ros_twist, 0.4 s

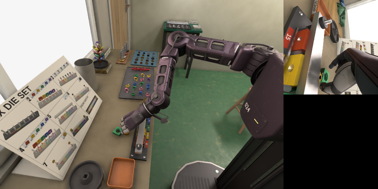R 541 -34 39, 48 -24 -85, 56 82 8, 24, tips 12 14 104, 13 64 105, 5 37 62, -8 34 56, -18 33 50. Camera 444 370 568, 7 -77 -63, -99 -12 3

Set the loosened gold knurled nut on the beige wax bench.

twist: {linear: {x: 0.004, y: -0.013, z: -0.007}, angular: {x: -0.27, y: -0.18, z: 0.57}}
gripper: {position: 0.024}
thumb: {thumb_x: 0.000, thumb_y: 0.000, thumb_z: 0.000}
index: {index_x: 0.000, index_y: 0.000, index_z: 0.000}
middle: {middle_x: 0.000, middle_y: 0.000, middle_z: 0.000}
ring: {ring_x: 0.000, ring_y: 0.000, ring_z: 0.000}
little: {little_x: 0.000, little_y: 0.000, little_z: 0.000}
